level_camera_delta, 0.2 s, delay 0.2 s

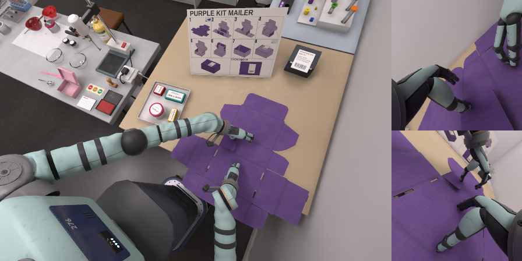R 51 810 63, 1 100 1, 47 -1 88, 81, tips 13 -11 103, 18 89 104, 4 90 105. L 109 785 214, 31 95 -6, -93 31 17, 55, tips 13 -6 105, 17 -73 105, 4 -74 105. Base. Camera 1623, -12 94 32, 99 13 0

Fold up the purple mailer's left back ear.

R500509499496500503500t499500499i500500500m501496502 L501501503500500500501t500501500i500500500 B500500500
